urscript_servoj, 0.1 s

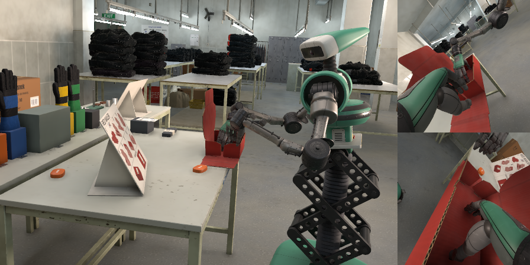R joints 45 13 -34 84 59 -82 -59, 520 3 795, 11 2 -99, -5 100 2, 96, tips 15 -11 122, 21 106 124, 4 108 125, -13 107 122, -28 104 102. L joints -2 44 17 119 101 -76 -57, 404 236 890, 15 -38 -91, -32 85 -41, 21, tips 15 -29 125, 21 -65 125, 4 -65 126, -12 -65 122, -28 -67 109. Torso joints 216. Base. Camera -86 1941 1305, 36 -91 -21, -92 -38 5
servoj([0.7844, 0.2193, -0.5979, 1.4682, 1.0331, -1.4365, -1.0256]) # right
rq_move(0) # right
set_thumb([0.015, -0.011, 0.122]) # right
set_index([0.021, 0.106, 0.124]) # right
set_middle([0.004, 0.108, 0.125]) # right
set_ring([-0.013, 0.107, 0.122]) # right
set_little([-0.028, 0.104, 0.102]) # right
servoj([-0.0423, 0.7740, 0.3035, 2.0707, 1.7605, -1.3257, -0.9957]) # left
rq_move(200) # left
set_thumb([0.015, -0.029, 0.125]) # left
set_index([0.021, -0.065, 0.125]) # left
set_middle([0.004, -0.065, 0.126]) # left
set_ring([-0.012, -0.065, 0.122]) # left
set_little([-0.028, -0.067, 0.109]) # left
set_torso([0.216])
set_base([0.000, 0.000, 0.0000])

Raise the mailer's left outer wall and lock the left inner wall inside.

servoj([0.7804, 0.2166, -0.6072, 1.4479, 1.0215, -1.4315, -1.0258]) # right
rq_move(22) # right
set_thumb([0.020, -0.008, 0.123]) # right
set_index([0.021, 0.107, 0.124]) # right
set_middle([0.004, 0.099, 0.127]) # right
set_little([-0.029, 0.105, 0.103]) # right
servoj([-0.0363, 0.7768, 0.2970, 2.0641, 1.7592, -1.3265, -0.9954]) # left
rq_move(199) # left
set_little([-0.028, -0.068, 0.109]) # left
set_base([0.000, 0.000, 0.0004])
